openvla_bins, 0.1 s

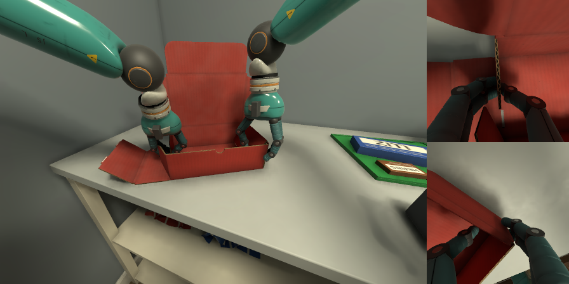R 124 23 373, 9 91 41, 77 20 -60, 42, tips 0 -42 145, 12 14 150, -12 21 149. L -123 30 420, -1 66 75, 100 -3 4, 0, tips 0 7 144, 12 -7 145, -12 -5 145. Base. Head 0 28. Camera 1066, 0 -88 -47

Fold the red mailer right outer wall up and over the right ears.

128 129 129 132 125 133 79 128 128 128 128 128 128 128 128 128 128 128 128 128 128 128 1 128 128 128 128 128 128 128 128 128 128 128 128 128 128
